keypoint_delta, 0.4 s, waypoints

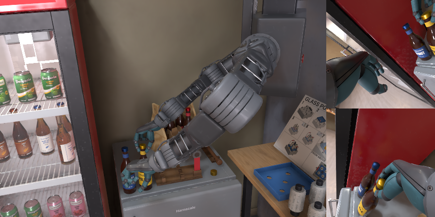R -123 640 1084, -18 97 -14, -94 -13 30, 17, tips 16 30 124, 24 61 125, 7 62 125, -10 40 62. L -137 643 836, -31 95 -3, 88 27 -39, 33, tips 15 -23 125, 24 -71 125, 6 -71 126, -10 -40 66. Base. Camera 843, -2 39 92, 100 6 0

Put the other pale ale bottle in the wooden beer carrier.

R500482499485499506513502497t502521492i498490496m499490495r500501495 Lt500501500i500499500m500500500r500500499 B500500500
